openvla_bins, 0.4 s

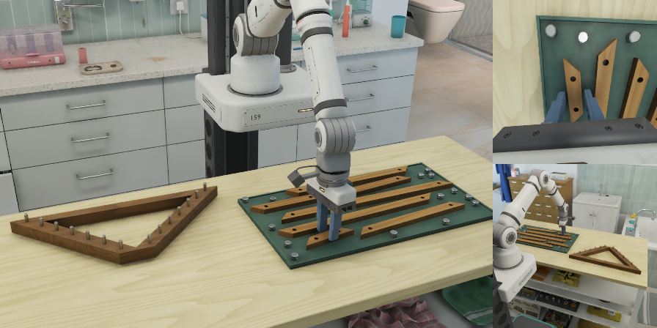R 176 143 1307, -1 89 45, -49 -39 78, 31. Base. Camera 746, 1 -89 -45

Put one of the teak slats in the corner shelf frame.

128 134 131 128 128 128 72 128 128 128
